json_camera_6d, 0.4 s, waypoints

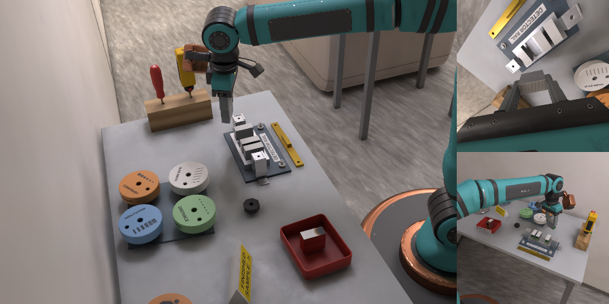R -4 -120 1226, 5 70 72, -17 71 -68, 49. Camera 1672, -9 -77 -63
{"arm": {"position": [-0.004, -0.120, 1.226], "rotation": [0.984, 0.093, -0.153, -0.173, 0.712, -0.681], "gripper": 0.049}}

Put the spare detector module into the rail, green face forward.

{"arm": {"position": [0.033, -0.109, 1.221], "rotation": [0.500, 0.603, -0.622, -0.860, 0.427, -0.278], "gripper": 0.039}}
